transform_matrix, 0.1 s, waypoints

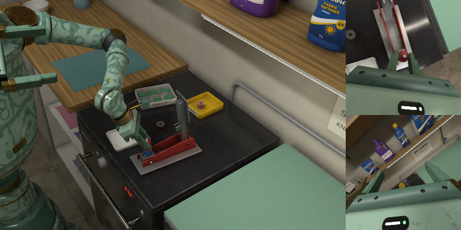R 426 -109 608, 73 68 -8, 62 -70 -37, 110. L 480 216 103, 49 19 -85, 35 -94 -1, 26. Base. Camera 878 -618 973, -26 73 -63, 94 35 1
right matrix: 0.305 0.616 0.726 0.426 -0.221 -0.696 0.683 -0.109 0.926 -0.369 -0.077 0.608; gripper: 0.110
left matrix: 0.802 0.348 0.486 0.480 0.290 -0.937 0.194 0.216 0.523 -0.015 -0.852 0.103; gripper: 0.026
base: 0.000 0.000 0.000

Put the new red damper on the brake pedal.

right matrix: 0.305 0.616 0.726 0.426 -0.220 -0.696 0.683 -0.109 0.927 -0.368 -0.076 0.608
left matrix: 0.802 0.348 0.485 0.480 0.293 -0.937 0.190 0.216 0.521 -0.010 -0.854 0.100; gripper: 0.048
